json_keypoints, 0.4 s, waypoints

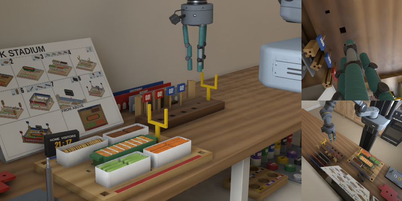R 572 -153 177, 0 -3 -100, -86 -51 2, 30. Base. Camera -331 960 456, 68 -68 -27, -71 -71 0
{"arm": {"points": [571.9, -149.2, 296.7, 592.8, -140.1, 176.3, 550.4, -165.6, 177.2]}, "base": [0.0, 0.0, 0.000]}

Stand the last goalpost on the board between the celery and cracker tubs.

{"arm": {"points": [617.1, -266.8, 284.3, 639.4, -257.4, 164.1, 597.1, -283.3, 164.5]}}
